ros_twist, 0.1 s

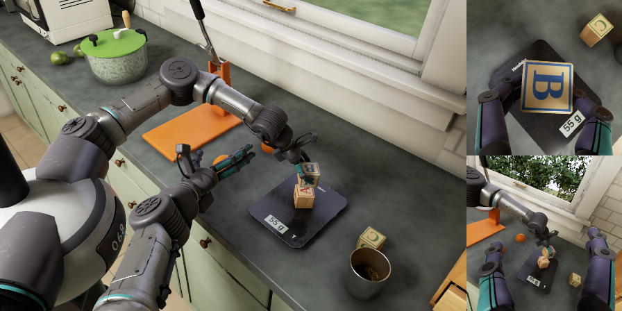R 294 81 354, 43 90 -7, 84 -37 39, 83, tips 0 -50 96, 8 49 97, -8 49 97. L 483 272 131, 57 -1 -82, -2 -100 0, 40, tips 0 28 96, 8 -23 96, -8 -23 96. Camera 323 -364 748, -2 74 -67, 100 2 0

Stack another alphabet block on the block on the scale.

right_twist: {linear: {x: 0.000, y: 0.000, z: 0.000}, angular: {x: 0.00, y: 0.00, z: 0.00}}
right_gripper: {position: 0.083}
right_thumb: {thumb_x: 0.000, thumb_y: 0.000, thumb_z: 0.000}
right_index: {index_x: 0.000, index_y: 0.000, index_z: 0.000}
right_middle: {middle_x: 0.000, middle_y: 0.000, middle_z: 0.000}
left_twist: {linear: {x: 0.005, y: 0.005, z: -0.003}, angular: {x: 0.00, y: 0.00, z: 0.00}}
left_gripper: {position: 0.025}
left_thumb: {thumb_x: 0.000, thumb_y: 0.000, thumb_z: 0.000}
left_index: {index_x: 0.000, index_y: 0.000, index_z: 0.000}
left_middle: {middle_x: 0.000, middle_y: 0.000, middle_z: 0.000}
